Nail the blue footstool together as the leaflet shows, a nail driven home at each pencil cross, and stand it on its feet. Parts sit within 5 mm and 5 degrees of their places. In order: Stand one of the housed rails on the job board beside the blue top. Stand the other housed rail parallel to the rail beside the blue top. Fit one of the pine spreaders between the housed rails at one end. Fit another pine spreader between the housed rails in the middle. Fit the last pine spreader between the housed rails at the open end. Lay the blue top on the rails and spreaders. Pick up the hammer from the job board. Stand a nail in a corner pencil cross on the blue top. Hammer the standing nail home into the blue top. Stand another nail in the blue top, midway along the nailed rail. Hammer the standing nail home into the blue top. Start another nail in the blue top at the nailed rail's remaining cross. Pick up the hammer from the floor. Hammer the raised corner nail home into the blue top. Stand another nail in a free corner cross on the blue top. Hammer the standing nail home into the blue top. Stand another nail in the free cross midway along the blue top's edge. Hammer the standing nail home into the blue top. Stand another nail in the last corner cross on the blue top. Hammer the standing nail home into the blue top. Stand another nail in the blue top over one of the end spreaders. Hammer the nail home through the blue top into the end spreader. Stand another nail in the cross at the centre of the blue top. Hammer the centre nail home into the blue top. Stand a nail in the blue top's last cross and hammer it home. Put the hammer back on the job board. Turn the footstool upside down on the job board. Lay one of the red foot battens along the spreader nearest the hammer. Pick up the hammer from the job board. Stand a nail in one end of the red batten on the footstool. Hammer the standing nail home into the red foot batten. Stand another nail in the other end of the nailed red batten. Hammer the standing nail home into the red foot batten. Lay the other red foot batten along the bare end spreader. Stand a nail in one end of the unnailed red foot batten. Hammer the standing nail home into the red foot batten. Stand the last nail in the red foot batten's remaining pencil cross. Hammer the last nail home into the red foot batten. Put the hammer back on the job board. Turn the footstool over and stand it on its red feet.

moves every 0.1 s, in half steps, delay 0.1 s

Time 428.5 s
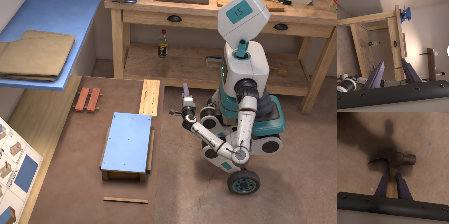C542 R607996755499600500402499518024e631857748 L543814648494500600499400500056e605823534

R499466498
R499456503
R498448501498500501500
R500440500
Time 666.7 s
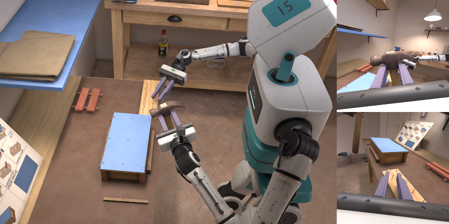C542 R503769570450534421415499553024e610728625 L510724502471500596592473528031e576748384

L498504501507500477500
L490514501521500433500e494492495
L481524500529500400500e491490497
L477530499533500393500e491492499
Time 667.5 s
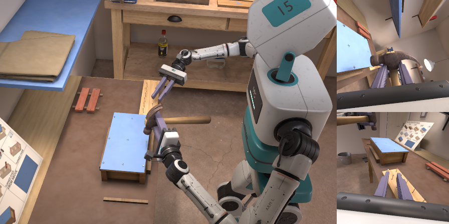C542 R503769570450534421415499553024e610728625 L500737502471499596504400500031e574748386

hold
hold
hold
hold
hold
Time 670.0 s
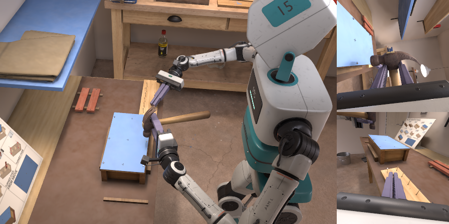C542 R500774566449534421416500554003e607734622 L500737503471500596500400500031e572748387

R503476501 L509484567500518500500
R500460500 L510482579500522500500
R499444496 L510478585500522500500e440492563
R499434490 L510480585500522500500e443488564
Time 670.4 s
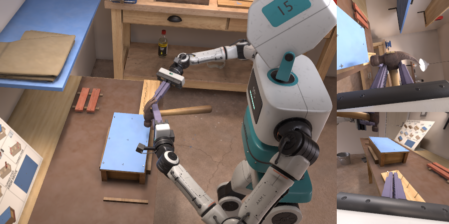C542 R500768565449534421416500554003e608729625 L502734518485500599500400499031e561748399

R499432477 L507482569500518500500
R497436463 L506486551500512500500
R497460438 L504490526500506500500
R496486422
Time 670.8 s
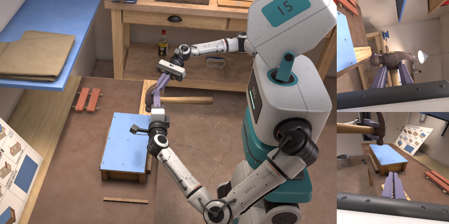C542 R499754559449535421416499554003e607723627 L503731532497500600500400500031e553747410

R495498426
R497500444
R500500468
R501500489
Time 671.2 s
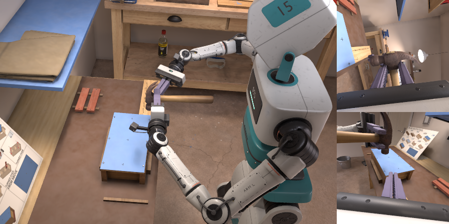C542 R499754545449534421416499554003e603726625 L503731532498500600500400500031e553747409

hold
hold
R498502482500500500505
R496504461
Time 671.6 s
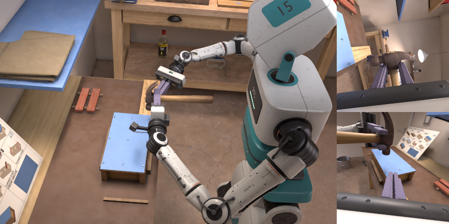C542 R499754544449534421416499554003e602727625 L503731532498500600500400500031e553747409

R493504446500502500500
R493504439
R496504447
R496506461
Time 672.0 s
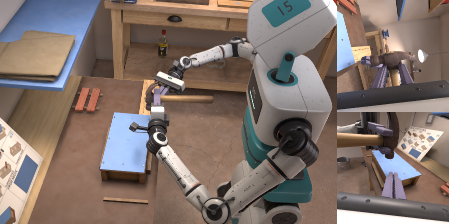C542 R497755532449534421416500555003e596730623 L503731532498500600500400500031e554747409

R498506480
R500504494499500498500
R503506501
R503508501
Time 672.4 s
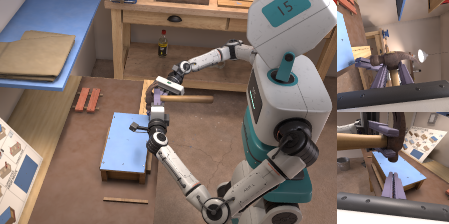C542 R497756528449534421416500555003e595731622 L503731532498500600500400500031e553747409

R503512501
R503516503
R503520503
R503522503
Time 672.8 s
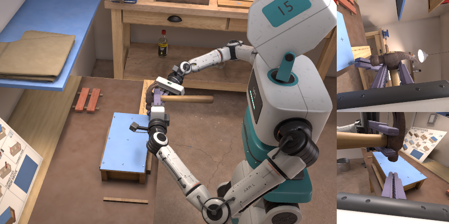C542 R497757529448533421416500555004e596732621 L503731532498500600500400500031e554747409

R503524501503498497505
R503522501
R501516502502500499505
hold
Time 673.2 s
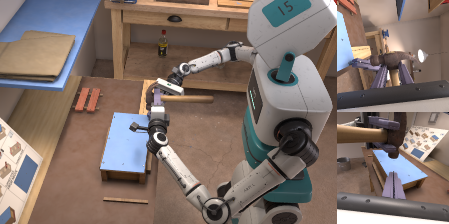C542 R497759529449534421416500554002e596733621 L503731532498500600500400500031e554747409

hold
hold
hold
hold
L504432501530502522500
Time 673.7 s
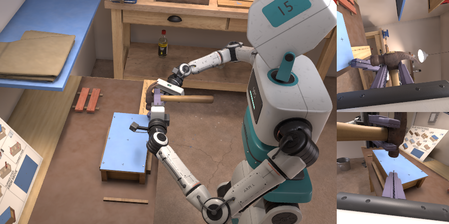C542 R497759529449533421416500554002e596733621 L503731532498500600500400500031e554747409

L508378498554502544500
L505410496539500532500
L498492501510500505500
L485640517471500463500e507498481
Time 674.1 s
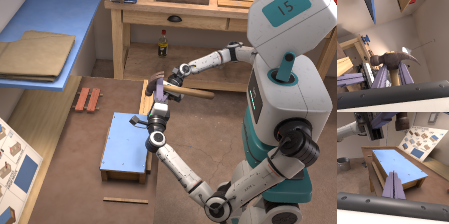C542 R497759529449533421416500554002e596733621 L504716532501475597519405475031e558754419

L479730528450500440500e500490473
L495550504490500488500e502500493
L517316480540500546500e499504515
L518312477537498545500
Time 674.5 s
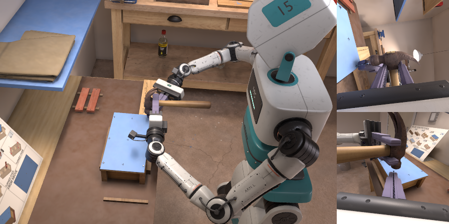C542 R497760529449533421416500554002e596733621 L503723533500480598513403480031e558754418

L506452494510500512500
L485640517472500465500
L479732528450500442500e500494481
L494550502490500488500e502498493
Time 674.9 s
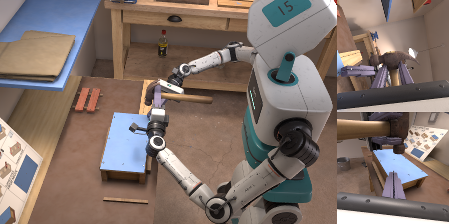C542 R497760529449533421416500554002e596733621 L502741535498494600497400494031e558754416

L514324479534500542500e495498510
L510378484509500522500e478474478
L497544497466500477500e469450449
L487586498466498473500
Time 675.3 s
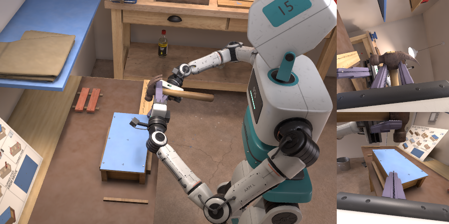C542 R497760529449533421416500554002e596733621 L503727533499494600504400494031e554749412

L495534497486498490500
hold
hold
L506432500531502519500
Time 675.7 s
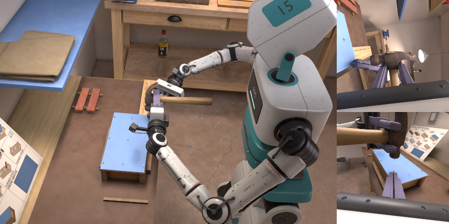C542 R497760529449533421416500554002e596733621 L503732532498500600500400500031e554747410

L513378496556504537500
L511410494542500527500
L500492500509498503500
L485640519470500464500e502496479
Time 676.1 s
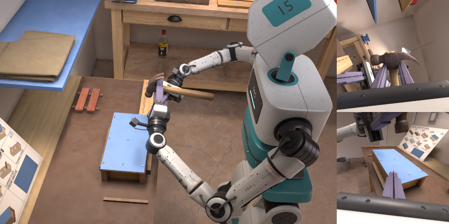C542 R497760529449533421416500554002e596733621 L505717532501475597516405475031e559755419

L479730526450500440500e494488475
L495550504492500488500e502500493
L515328481535500544500
L509378482510500526500
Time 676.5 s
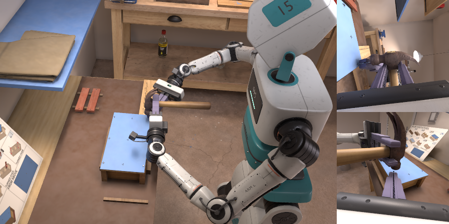C542 R497760529449533421416500554002e596733621 L503726533499481598508402481031e559755418

L497542497464500484500
R501504502 L489584497466498477500
L495532497
L502502499497500499500
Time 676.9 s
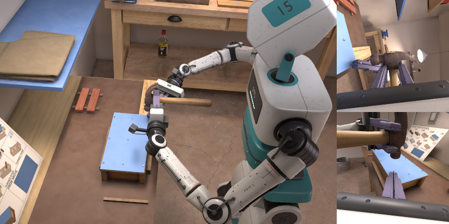C542 R497760529449533421416500554002e596733621 L503733532498499600500400499031e554748411

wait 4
R501504502502500499512
hold
hold
hold
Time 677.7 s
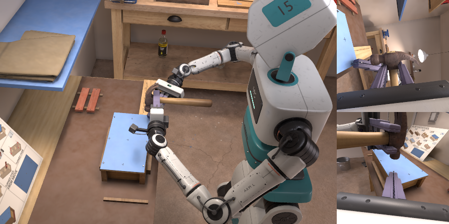C542 R497760529449534421416500554007e596733621 L503733532498499600500400499031e554748411

hold
hold
R506498506
R515494520
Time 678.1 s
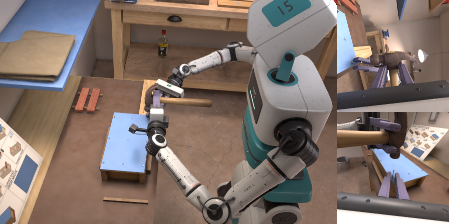C542 R497760529449534421416500554014e596733621 L503733532498499600500400499031e554748411

R520490538500500500505
R523492552
R516502564500500500510
R510518577
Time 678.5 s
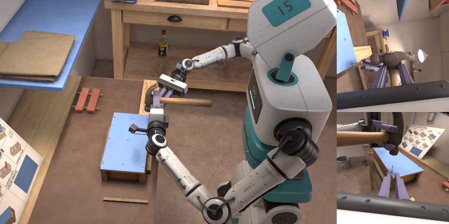C542 R502759540449534421416500555024e604728625 L503733532498499600500400499031e554748411

R505530580
R502536579
R502536566
R501534550
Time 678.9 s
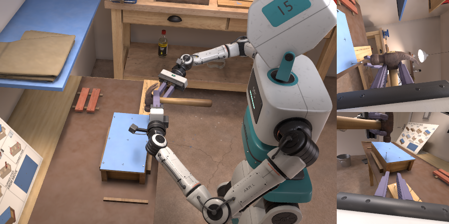C542 R502767557449534421416500554024e609729625 L503733532498499600500400499031e554748411

R501526529502500499500
hold
R501502502
R500500500
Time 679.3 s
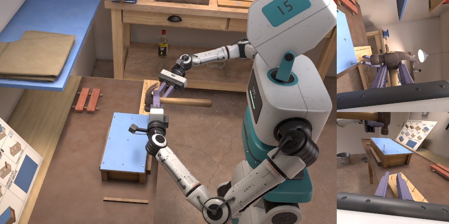C542 R502770561449535421416500554024e610730624 L503733532498499600500400499031e554748411

hold
hold
L502428508529480520500
L503370510554462537500e561572539
L505400503540470527500e547554535
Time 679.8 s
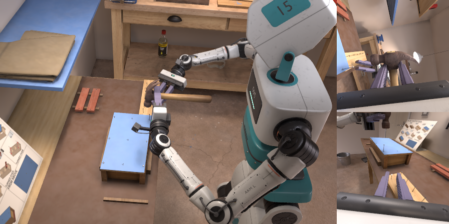C542 R502770561449535421416500554024e610730624 L503719534485479597515403481031e561755414

L498488501511488503500e520520510
L481642514478498459500e503494476
L478732524462502432500e492482467
L497550503493500485500e502500493
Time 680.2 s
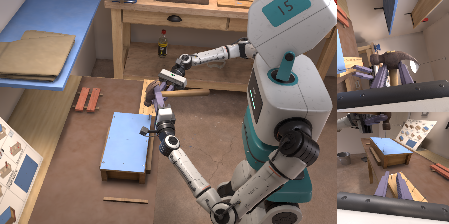C542 R502770561449535421416500554024e610730624 L500742536477492597493401490031e563757413

L519318481529500552500e503510524
L519312479529500552500
L506448494507500515500
L484638516479500460500
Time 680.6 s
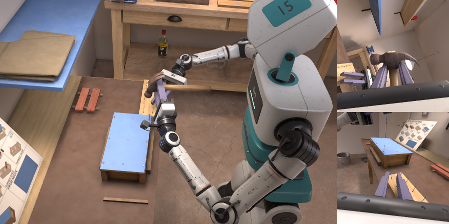C542 R502770561449535421416500554024e610730624 L503717533481475595518404478031e563757415

L478732524464500432500e493486471
L497550503493500485500e501498491
L517318480527498552500e503510522
L517312480529498552500e500508527
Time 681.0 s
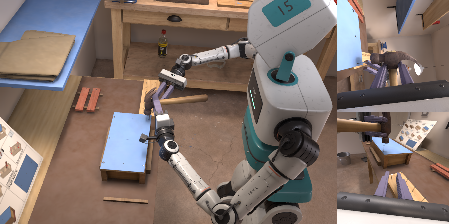C542 R502770561449535421416500554024e610730624 L502725535479480596510402481031e563758415

L508448493507500515500e499500509
L483636514480500462500e504496480
L476730524464500434500e491484471
L494550502493500485500e502500493
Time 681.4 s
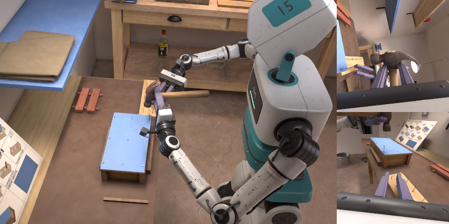C542 R502770561449535421416500554024e610730624 L500743536477493597492401491031e563756413

L519320481529500552500e505510522
L519312479531500551500
L506446494507498515500
L483638514480500462500
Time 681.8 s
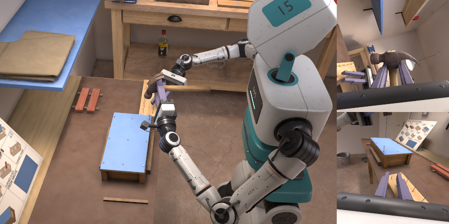C542 R502770561449535421416500554024e610730624 L503719534480476595516404479031e562757415

L478730524464500434500e495488477
L497546503494500487500e500498494
L517330480524498549500e499502511
L513372481505500534500e473466473
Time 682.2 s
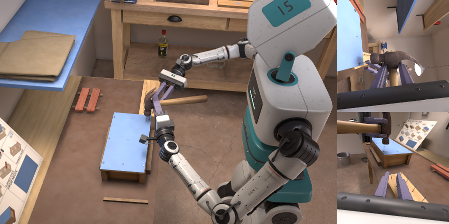C542 R502770561449535421416500554024e610730624 L502727535478481596508402483031e563757414

L506538494467500488500e442416428
L494592494467498475500e458428440
L494542495486498488500e481464474
Le494488494
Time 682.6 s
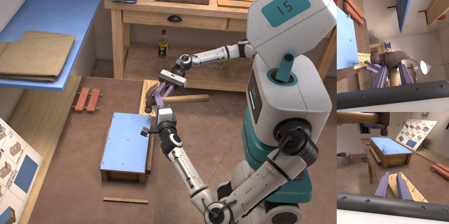C542 R502770561449535421416500554024e610730624 L502735534477500597499400500031e555745403

Le497496497
L499498498e499498498
Le500498500
hold
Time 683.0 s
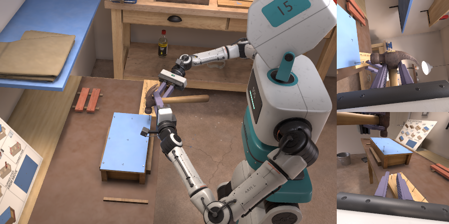C542 R502770561449535421416500554024e610730624 L502735533477501597500400501031e555744403

hold
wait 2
L500500500
hold
hold
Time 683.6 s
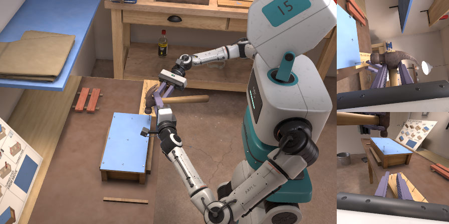C542 R502770561449535421416500554024e610730624 L502736533477501597500400501031e555744403

hold
hold
L502496499e517528514
L502496499503500501500e529546526
Le531548532
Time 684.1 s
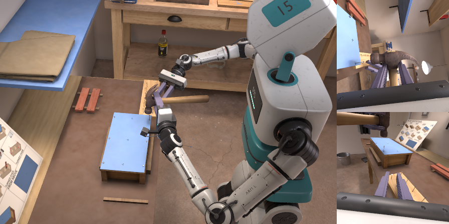C542 R502770561449535421416500554024e610730624 L502736533477500597500400500031e558749406

Le530544536
Le531542538
Le522528529
L500498500
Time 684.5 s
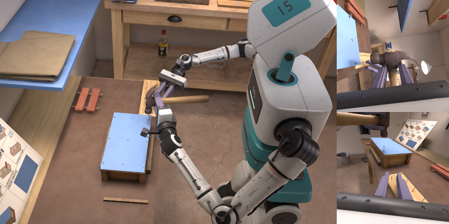C542 R502770561449535421416500554024e610730624 L502736533477500597500400500031e564758413

hold
hold
hold
L503446501528502510500e532534547
L503396497557504520500e560562605
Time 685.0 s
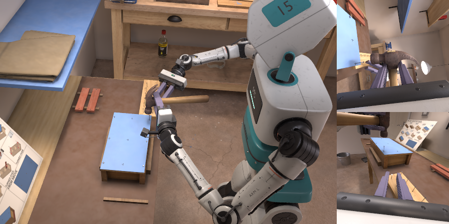C542 R502770561449535421416500554024e610730624 L502731533478491597503400492031e567761417

L500406494552502519500e553548601
L498454494526500510500e525518551
L494566506495500478500e517506493
L485718526465500436500e513502456
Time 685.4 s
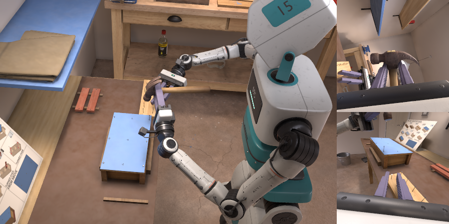C542 R502770561449535421416500554024e610730624 L501725533479472594505404472031e574767428

L491666518473500454500e511504469
L507406489515500527500e497502518
L504404486514500531500e496500514
L493580511485500473500e496496482
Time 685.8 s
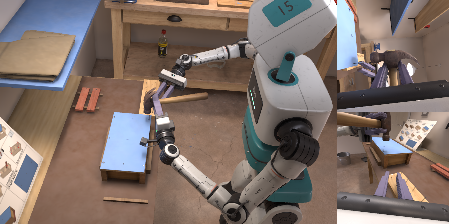C542 R502770561449535421416500554024e610730624 L501730534478476594500403475030e574767427

L493626511480500464500e509502481
L507404489519500527500e501504523
L505404488516500531500e495500512
L495580510485500473500
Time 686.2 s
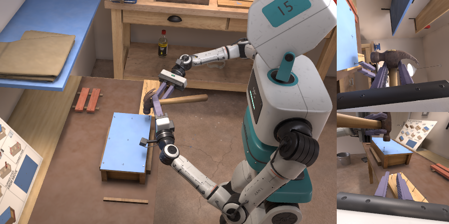C542 R502770561449535421416500554024e610730624 L501731534477476594499403475030e574767427

L495626510481500466500
L507402487518500530500
L505400488516500531500
L495578510485500473500
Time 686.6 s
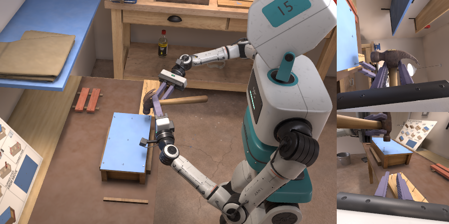C542 R502770561449535421416500554024e610730624 L501731534478476594499403475030e574767427

L495626510480500464500
L507402487519500527500e499500517
L505398488514500531500
L495578510486500475500
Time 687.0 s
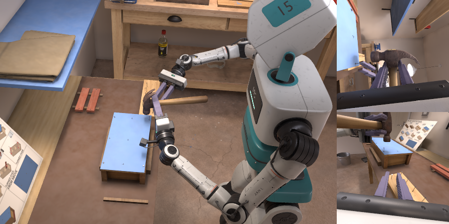C542 R502770561449535421416500554024e610730624 L501731534477477595499403476030e574767426

L495626510481500466500
L509404489519500527500
L507396489516500531500
L495576510485500473500e493494479
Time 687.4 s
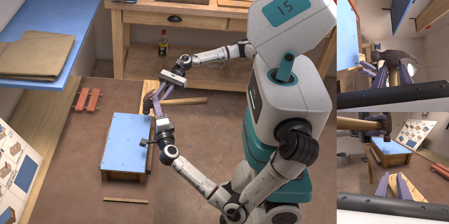C542 R502770561449535421416500554024e610730624 L501731534477477595499403476030e574767427

L492624509481500466500e505500477
L507404487520500529500e503504522
L507394487517500532500
L495578510485500473500
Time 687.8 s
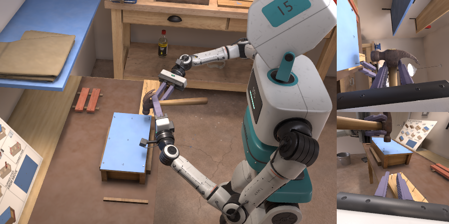C542 R502770561449535421416500554024e610730624 L501731534477477595499403476030e574767426

L493624511483500466500
L507402487520500529500
L507394489517500532500
L495578510485500473500e493494479
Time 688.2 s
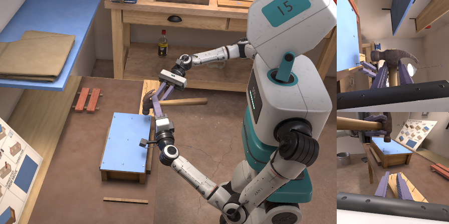C542 R502770561449535421416500554024e610730624 L501731534478477595499403476030e574767427

L493626511480500464500e505500475
L507402487520500529500e502502518
L507392487519500534500e501502516
L495578510485500473500
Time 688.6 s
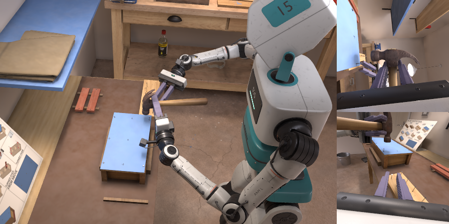C542 R502770561449535421416500554024e610730624 L501731534477476595499403476030e574767426

L495626510480500464500
L507400487520500529500
L513342481516500551500
L513438494476502522500
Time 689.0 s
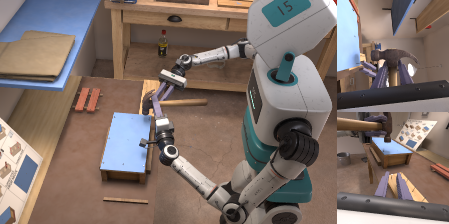C542 R502770561449535421416500554024e610730624 L501728534478476595504403477030e573766426

L508560499449498493500
L499552496470498491500
L502510499
hold
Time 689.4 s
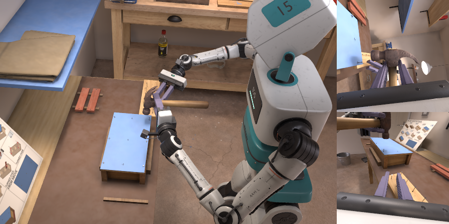C542 R502770561449535421416500554024e610730624 L502737534477500597499400500030e566759414

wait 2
L500496500
L500496500
L500496500498500501500
hold
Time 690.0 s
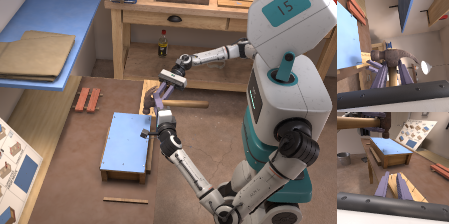C542 R502770561449535421416500554024e610730624 L502737534477500597500400500030e565759414

L502496499
hold
L500496500501500502500
L500478500494500533500e490492495
L500452500483500579500e479480492
